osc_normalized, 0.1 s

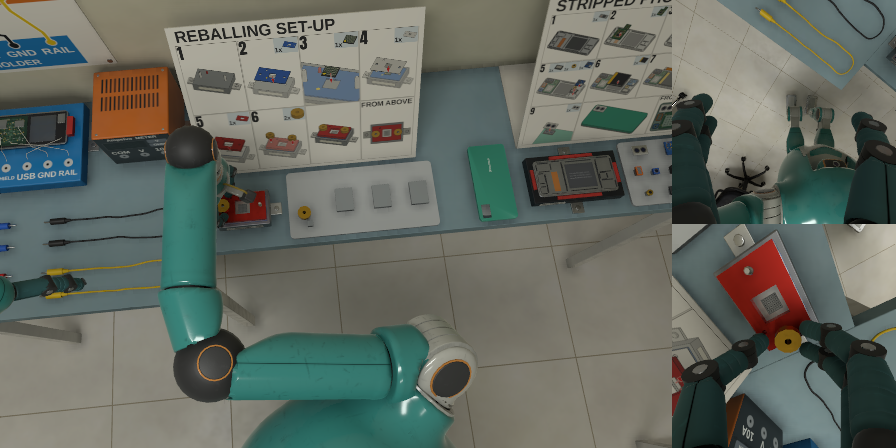R 539 -108 55, 1 1 -100, -56 83 0, 29, tips 0 -23 145, 12 23 147, -12 23 147. L 469 194 274, 0 0 -100, 0 -100 0, 126, tips 0 75 145, 12 -74 147, -12 -74 147. Base. Camera 162 -96 987, 23 -16 -96, -58 -81 0

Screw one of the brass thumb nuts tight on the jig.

[0.006, 0.001, 0.004, -0.002, -0.002, 0.332, 0.55, 0.000, 0.000, 0.000, 0.000, 0.000, 0.000, 0.000, 0.000, 0.000, 0.000, 0.000, 0.000, 0.000, 0.000, 0.000, -1.00, 0.000, 0.000, 0.000, 0.000, 0.000, 0.000, 0.000, 0.000, 0.000, 0.000, 0.000, 0.000]
